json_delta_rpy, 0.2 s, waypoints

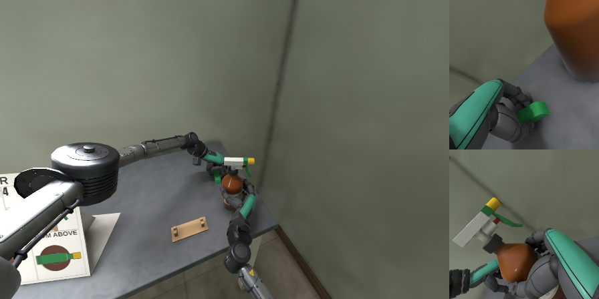R 485 3 967, 84 53 -8, 53 -85 0, 66, tips 15 7 124, 21 88 125, 4 88 125, -13 88 122, -27 84 109. L 622 79 882, 0 0 -100, -33 94 0, 20, tips 15 -29 124, 25 -63 125, 6 -64 125, -10 -40 62, -21 -39 56. Base. Camera 112 6 1396, 81 6 -58, 7 -100 0

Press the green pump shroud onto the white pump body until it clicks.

{"right": {"position": {"x": 0.1, "y": 0.0, "z": -0.2}, "rotation": {"roll": 0.1, "pitch": 0.0, "yaw": 0.0}, "grip": 0.53, "thumb": {"thumb_x": 0.5, "thumb_y": 40.2, "thumb_z": -8.9}, "index": {"index_x": -0.6, "index_y": -23.5, "index_z": -2.1}, "middle": {"middle_x": 0.6, "middle_y": -12.4, "middle_z": -1.3}, "ring": {"ring_x": 0.2, "ring_y": -5.6, "ring_z": -0.1}, "little": {"little_x": -1.0, "little_y": -1.0, "little_z": 0.0}}, "left": {"position": {"x": 0.1, "y": 0.0, "z": -0.1}, "grip": 0.05, "thumb": {"thumb_x": 3.3, "thumb_y": -27.2, "thumb_z": -10.1}, "index": {"index_x": -2.6, "index_y": 14.5, "index_z": -5.1}, "middle": {"middle_x": -0.4, "middle_y": 11.7, "middle_z": -4.7}, "ring": {"ring_x": 0.0, "ring_y": 0.0, "ring_z": -3.0}, "little": {"little_x": 0.5, "little_y": -0.7, "little_z": -1.3}}, "base": {"forward": -0.1, "left": -0.2, "turn_left": 0.0}}
